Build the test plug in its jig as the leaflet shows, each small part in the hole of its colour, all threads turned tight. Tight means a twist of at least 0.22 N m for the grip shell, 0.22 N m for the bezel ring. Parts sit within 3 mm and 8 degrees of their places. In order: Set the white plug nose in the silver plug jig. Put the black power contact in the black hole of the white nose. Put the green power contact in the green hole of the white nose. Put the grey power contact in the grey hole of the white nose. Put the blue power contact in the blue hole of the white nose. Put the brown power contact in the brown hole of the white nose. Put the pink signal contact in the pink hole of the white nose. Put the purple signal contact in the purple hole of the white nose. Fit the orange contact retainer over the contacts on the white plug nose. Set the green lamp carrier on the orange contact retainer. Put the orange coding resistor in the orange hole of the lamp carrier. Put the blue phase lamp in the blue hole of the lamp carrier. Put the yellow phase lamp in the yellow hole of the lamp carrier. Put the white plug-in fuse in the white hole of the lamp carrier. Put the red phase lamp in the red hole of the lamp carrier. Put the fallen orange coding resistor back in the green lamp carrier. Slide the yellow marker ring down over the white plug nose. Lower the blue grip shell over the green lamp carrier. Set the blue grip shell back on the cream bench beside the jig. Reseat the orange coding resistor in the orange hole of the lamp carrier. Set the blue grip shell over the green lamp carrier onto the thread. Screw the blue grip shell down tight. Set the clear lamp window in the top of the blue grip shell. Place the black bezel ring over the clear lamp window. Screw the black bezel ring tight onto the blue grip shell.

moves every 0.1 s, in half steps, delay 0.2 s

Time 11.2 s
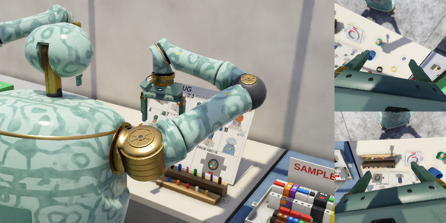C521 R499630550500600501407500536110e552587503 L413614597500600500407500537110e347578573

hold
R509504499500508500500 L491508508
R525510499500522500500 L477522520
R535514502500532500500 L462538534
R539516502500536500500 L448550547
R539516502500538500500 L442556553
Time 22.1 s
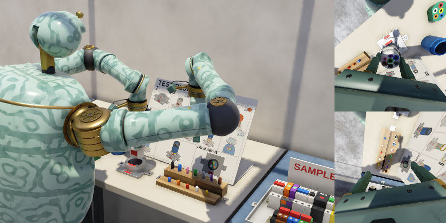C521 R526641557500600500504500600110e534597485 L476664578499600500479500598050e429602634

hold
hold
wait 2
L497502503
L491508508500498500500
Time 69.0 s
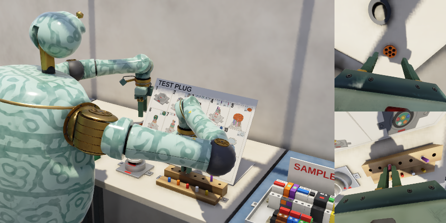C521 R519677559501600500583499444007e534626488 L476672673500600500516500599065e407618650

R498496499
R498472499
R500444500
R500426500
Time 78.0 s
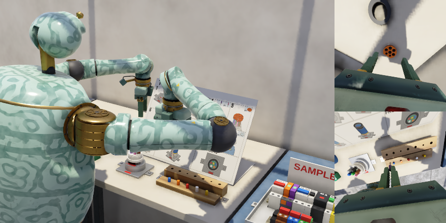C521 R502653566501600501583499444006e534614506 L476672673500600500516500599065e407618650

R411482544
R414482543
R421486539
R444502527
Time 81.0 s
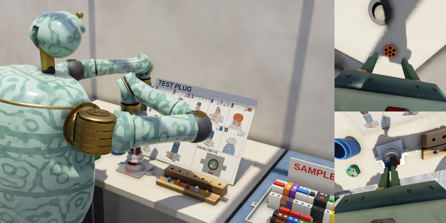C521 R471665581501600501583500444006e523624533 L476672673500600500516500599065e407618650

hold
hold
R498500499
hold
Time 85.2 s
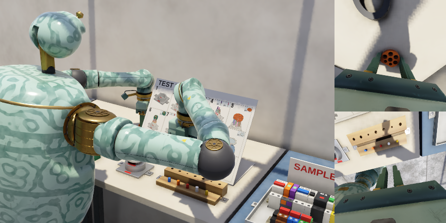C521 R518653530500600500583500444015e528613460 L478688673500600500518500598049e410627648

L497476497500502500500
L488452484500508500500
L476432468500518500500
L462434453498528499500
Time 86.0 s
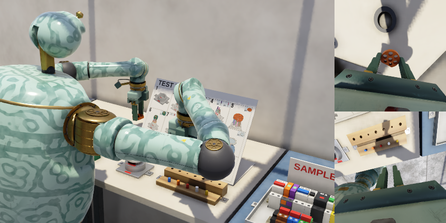C521 R518653530500600500583500444015e528613460 L469671662501600501541499591049e394619655

L457452435498538501500
L469452432497538503500
L484452428498536501500
L502458425499536502500
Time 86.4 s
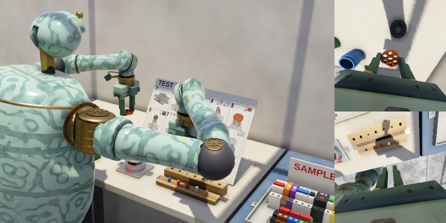C521 R518653530500600500583500444015e528613460 L459660648501600500565499576049e387613657

L513464422499538502500
L520476420498538501500
L520488420498536499500
L520496422500536500500
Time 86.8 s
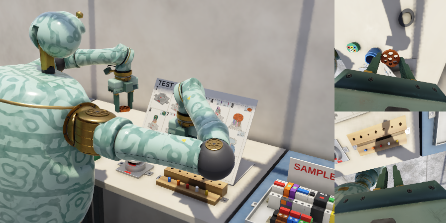C521 R518653530500600500583500444015e528613460 L460652631500600500583500555049e394608655

L520502422500536500500
L520504420498538499500
L520504422498536499500
L520504422500536500500
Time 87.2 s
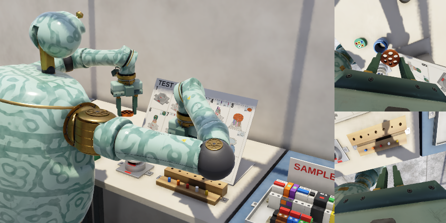C521 R518653530500600500583500444015e528613460 L465652614499600500595500530049e405608651

L520506422500536500500e556516467
L520506420498536499500e557520463
L521506425498536499500e556514461
L519510431500534500500e550514461
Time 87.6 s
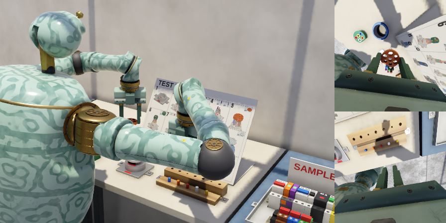C521 R518653530500600500583500444015e528612460 L469653597499600500600501502049e418611644

L516514436500530500500e543520461
L509524457498518499500
L505534478498510499500
L502534494
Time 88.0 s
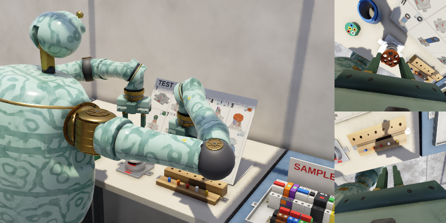C521 R518653530500600500583500444015e528612460 L473656582499600500598501478049e428615636

L499530498
L498518499
hold
hold
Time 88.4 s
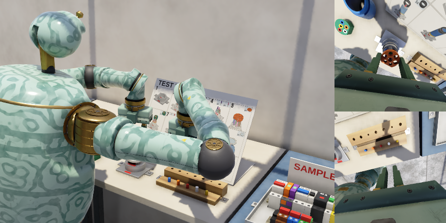C521 R518653530500600500583500444015e528612460 L474663580499600499597501475049e428621636

hold
hold
L498504499502502499500
L499508498502504499500
L499510498
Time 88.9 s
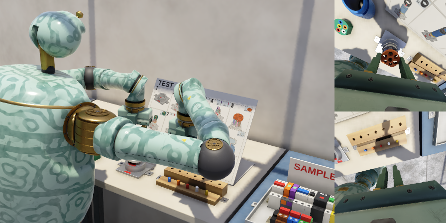C521 R518653530500600500583500444015e528612460 L474663581499600500597501475049e428621636

L498512499500502500500
L498516501
L498520499
L498522499
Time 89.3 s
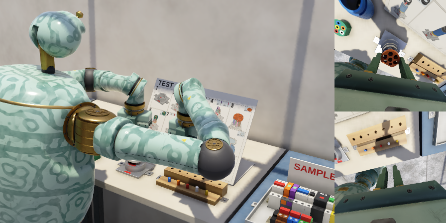C521 R518653530500600500583500444015e528612460 L474666580500600500596500473049e427623635

L500520500
L500512500
hold
hold
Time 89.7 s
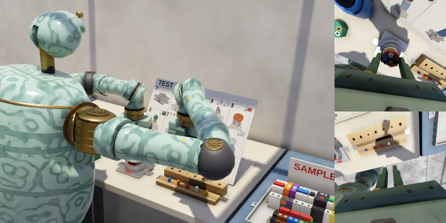C521 R518653530500600500583500444015e528612460 L474671580500600500596500473049e427627635

L498502499500500500515
hold
hold
hold
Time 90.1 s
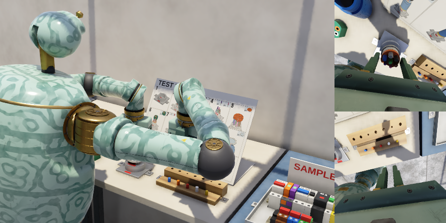C521 R518653530500600500583500444015e528612460 L474671580500600500596500473064e427627635

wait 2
L500468500
L500438500e510452503
L501430498e508448502
L501438498e506450500
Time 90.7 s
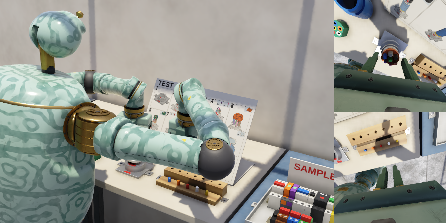C521 R518653530500600500583500444015e528612460 L474664580500600500596500473064e428622636

L498460499
L498488499
hold
hold
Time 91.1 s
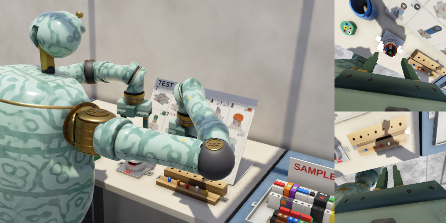C521 R518653530500600500583500444015e528612460 L474656580500600500596500473064e428614636

hold
hold
hold
L498500501
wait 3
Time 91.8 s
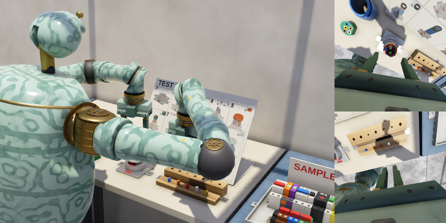C521 R518653530500600500583500444015e528612460 L474656580500600500596500473064e428615636

R500494500 L501496498e498488501
R498484499e498492501 L499484498e494456500
R496470499e496480501 L498468499e488428498
R497456497e494464498 L498454499e485414495
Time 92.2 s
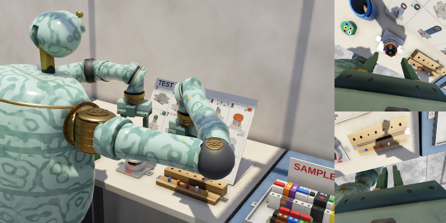C521 R518652530500600500583500444015e528612460 L474655580500600500596500473064e428610636

R499446498e494458500 L496446499e483414493
R500448500e496458501 L498448499e486424491
R499458502e496462501 L500456500e488440492
R500460500e494462500 L500460500501500498500e488448492
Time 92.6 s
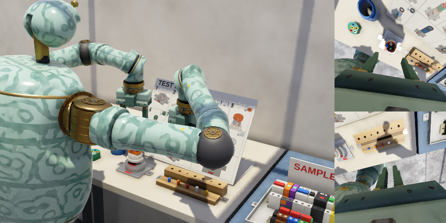C521 R518641530500600500583500444015e527603460 L473643580500600500596500473064e425591634

R500456500e494458498 L500458500e488444492
R498458499e494458498 L498458499500500500500e490444493
R498464499e494462498 L498462499e492452493
R499462502e494462498 L499462502e492452493
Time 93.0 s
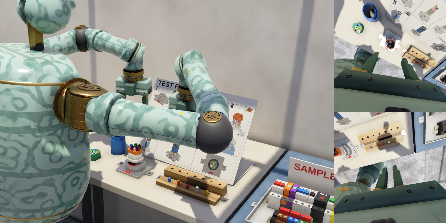C521 R518632530500600500583500444015e526594460 L473634580500600501596500473064e422579632

R499460502e494460498 L500462500e492450491
R500468500e494460498 L500468500e492454491
R500484500e496476499 L500482500e495470494
Le499486498
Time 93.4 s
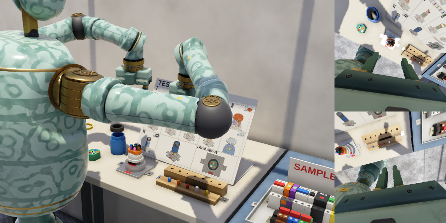C521 R518624530500600500583500444015e525585460 L473627580500600501596500473064e421568630

L500500500
hold
L498496499500500500500
hold
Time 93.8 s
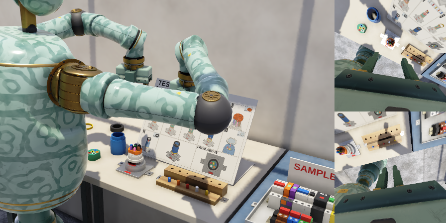C521 R518623530500600500583500444015e524584460 L474626580500600500596500473064e420567630

L493506504500496500512
L478524512500488500500
L458544521500478500500
L442558526498470499500
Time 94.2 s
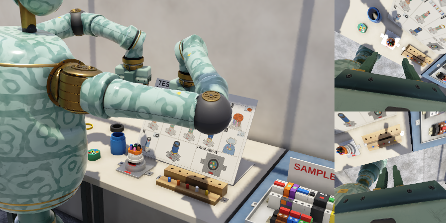C521 R518623530500600500583500444015e524584460 L471629581500600501597500477076e419568632

L434566530498466499500
L432570531500464500500
L434570532500464500500
L432570531499464502500
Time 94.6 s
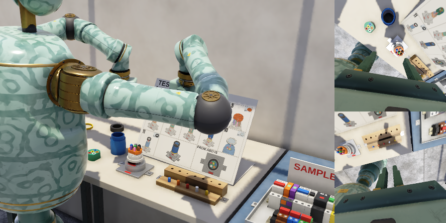C521 R518623530500600500583500444015e524584460 L458643588500600500600500502076e409575640

L434568532499464502500
L432570531502464501500
L436568531502466501500
L444564527500470500500
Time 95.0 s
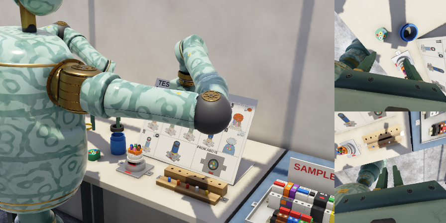C521 R518623530500600500583500444015e524584460 L443659595500600500595500530076e396583647

L456560520500478500500
L473552513500488500500
L488544505
L496534501502498501500
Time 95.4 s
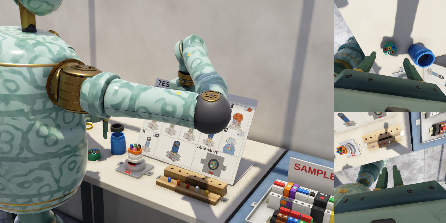C521 R518623530500600500583500444015e524584460 L434672599500600499589500546076e386592649

L500522500
L500508500500500500500
hold
hold
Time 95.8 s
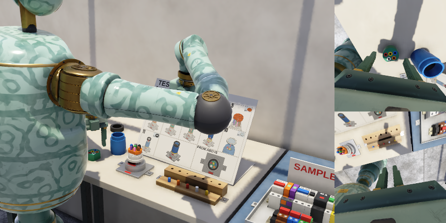C521 R518623530500600500583500444015e524584460 L433678600500600500588500547076e386596649

hold
L500500500
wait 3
L502516501
L504534499
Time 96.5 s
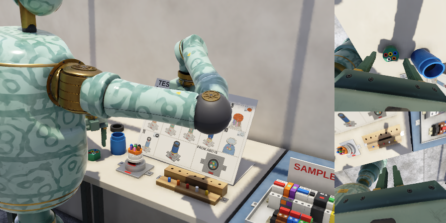C521 R518623530500600500583500444015e524584460 L433678600500600500588500547076e386596649

L502538499
L500532500
L498518499500500500500
hold
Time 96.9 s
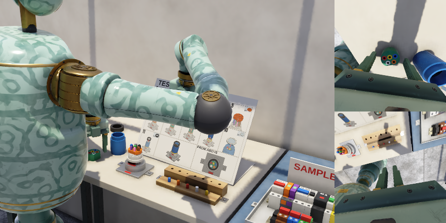C521 R518623530500600500583500444015e524584460 L434685600500600500588500547076e387601647

hold
L500498500500500500467
hold
hold
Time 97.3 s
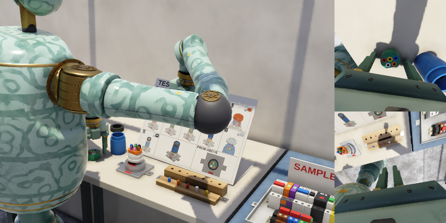C521 R518623530500600500583500444015e524584460 L434686600500600500588500547055e387601647

hold
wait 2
L500486500500500500490
L502472499500502500500
L510454495500510500500
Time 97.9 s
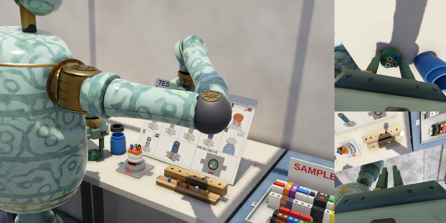C521 R518623530500600500583500444015e524584460 L434685600500600500588500547049e387601647

L517442491500522500500
L527448485500530500500
L532464485500532500500
L532472485500534500500
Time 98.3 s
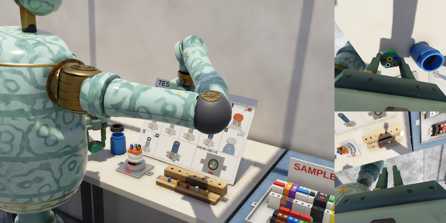C521 R518623530500600500583500444015e524584460 L438674598500600500594500533049e391594648

L531474482500536500500
L531472482500536500500
L532472485500534500500
L532472485500534500500
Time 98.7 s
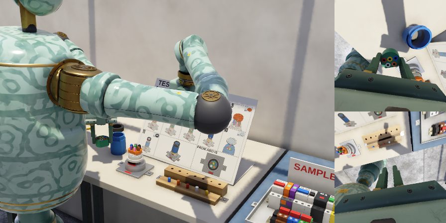C521 R518623530500600500583500444015e524584460 L445668594500600500600500507049e398590646

L530474484500536500500
L532476483500536500500
L532476483500534500500
L532476485500534500500
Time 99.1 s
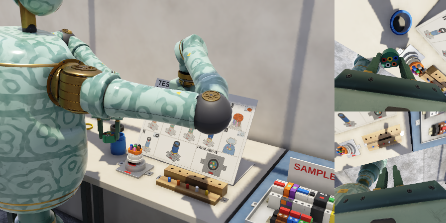C521 R518623530500600500583500444015e524584460 L452663591499600500598501480049e405587643

L532476485498536499500
L530480484498536499500
L530480484501534498500
L531480482501534498500
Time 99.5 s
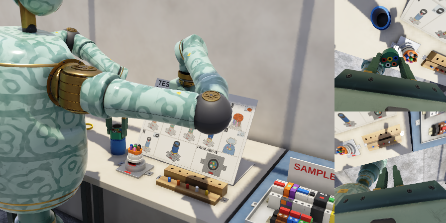C521 R518623530500600500583500444015e524584460 L459658587499600499589500454049e410586639

L532482483500536500500
L530484484500534500500
L532484485500534500500
L530486484500534500500
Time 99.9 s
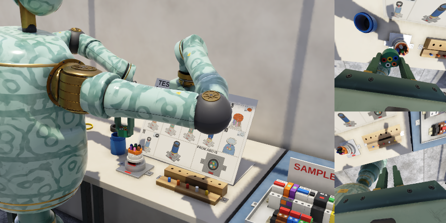C521 R518623530500600500583500444015e524584460 L466654584500600500573500432049e416585635

L530492484501534498500
L523508486501528498500
L515526492500518500500
L507532496500510500500
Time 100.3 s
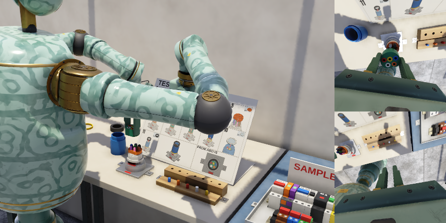C521 R518623530500600500583500444015e524584460 L472653581500600500554500416049e421587631

L502530501
L498516499
L498504499
hold
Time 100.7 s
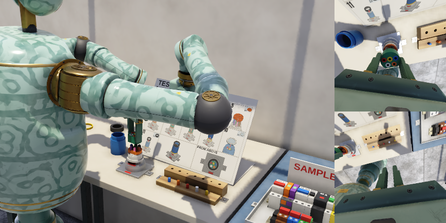C521 R518623530500600500583500444015e524584460 L474659580500600500550500414049e421592630

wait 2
L500506500
L500514500
L500516500
L500514500
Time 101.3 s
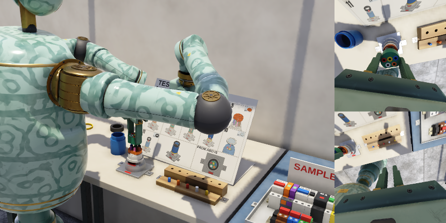C521 R518623530500600500583500444015e524584460 L474660580500600500551500414049e421593630

L498512499
L498512499
L500516500
L498518499e494522498
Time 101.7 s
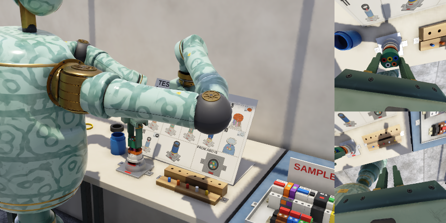C521 R518623530500600500583500444015e524584460 L474663580500600500550500414049e421595629

L498512499e494516500
hold
L500502500500498500500
hold
